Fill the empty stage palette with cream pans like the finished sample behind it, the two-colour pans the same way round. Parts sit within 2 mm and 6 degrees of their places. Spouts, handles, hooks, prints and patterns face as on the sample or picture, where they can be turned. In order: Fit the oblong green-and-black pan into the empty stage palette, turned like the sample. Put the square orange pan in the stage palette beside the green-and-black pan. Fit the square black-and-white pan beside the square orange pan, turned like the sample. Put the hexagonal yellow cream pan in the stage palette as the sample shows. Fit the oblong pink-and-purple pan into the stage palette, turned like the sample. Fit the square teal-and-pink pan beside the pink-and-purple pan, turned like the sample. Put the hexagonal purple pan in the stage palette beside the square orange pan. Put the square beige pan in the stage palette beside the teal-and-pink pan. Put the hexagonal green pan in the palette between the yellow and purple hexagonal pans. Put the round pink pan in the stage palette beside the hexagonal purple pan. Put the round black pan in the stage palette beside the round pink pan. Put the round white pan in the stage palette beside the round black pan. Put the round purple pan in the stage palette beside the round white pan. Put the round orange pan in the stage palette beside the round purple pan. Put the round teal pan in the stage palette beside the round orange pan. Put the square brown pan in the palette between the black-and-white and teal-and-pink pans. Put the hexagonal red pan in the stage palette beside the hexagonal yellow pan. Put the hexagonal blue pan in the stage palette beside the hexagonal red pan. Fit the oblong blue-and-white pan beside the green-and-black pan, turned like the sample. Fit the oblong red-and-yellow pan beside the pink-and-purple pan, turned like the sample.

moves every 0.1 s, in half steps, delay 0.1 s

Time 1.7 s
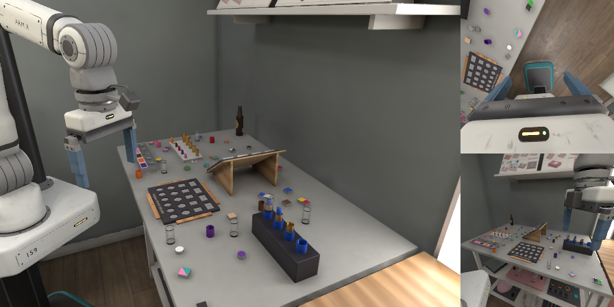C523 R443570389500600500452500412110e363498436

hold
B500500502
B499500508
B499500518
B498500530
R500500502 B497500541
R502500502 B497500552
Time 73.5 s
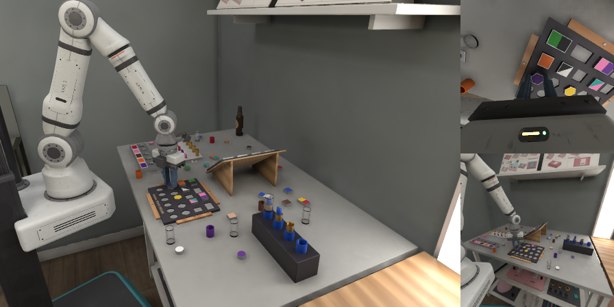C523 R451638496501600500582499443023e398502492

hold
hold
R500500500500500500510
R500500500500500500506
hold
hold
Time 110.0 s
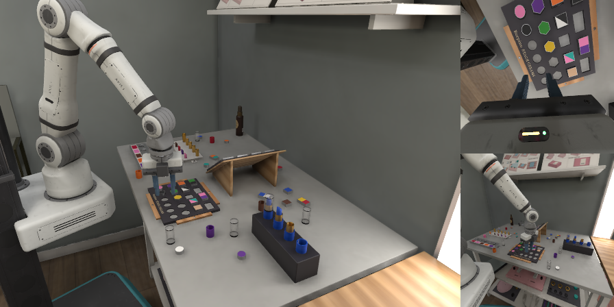C523 R455623454499600508599500517035e393501477

R539488390492500499500
R539494392492500499500
R539500392494500499500
R536506396494500499500
R533514408494500499500
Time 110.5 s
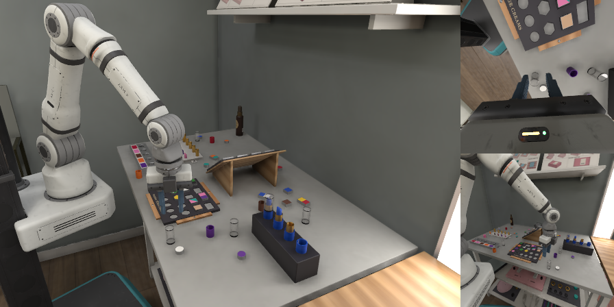C523 R465622426499600503599500517035e403507465

R526520425494500499500
R519530450
R512538469496500497500
R506540487
R501538496
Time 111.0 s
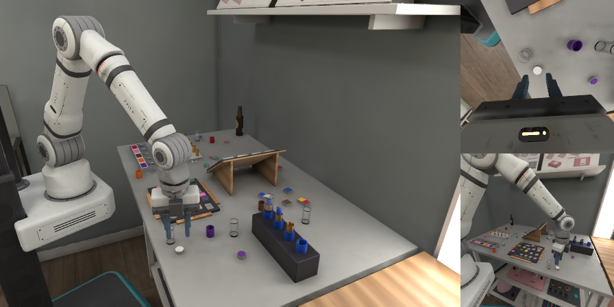C523 R469630413500600500599500517035e410513457

R500530500
R500520500
hold
R500502502
hold
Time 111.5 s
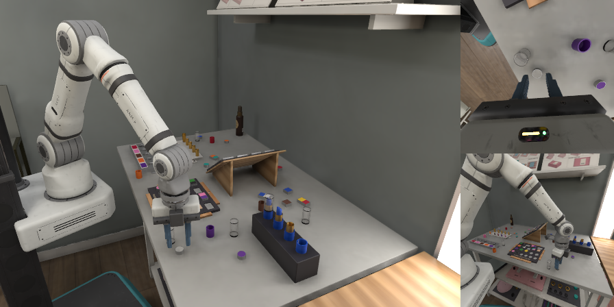C523 R469634414501600499599499517035e412515455

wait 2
R500510502
R500518502
R500524502
R500522502500500500483
R500514502
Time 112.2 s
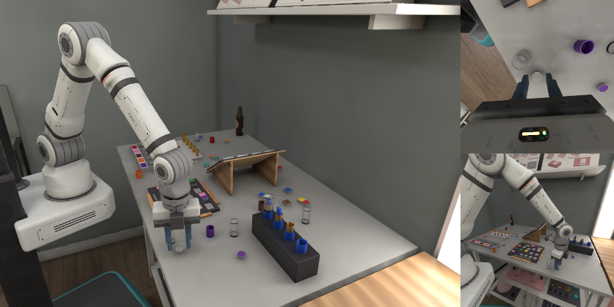C523 R469638414501600499599500517035e414516454

R500506500
hold
hold
R500502500
R500502500500500500496
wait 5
R500486500
R500468500
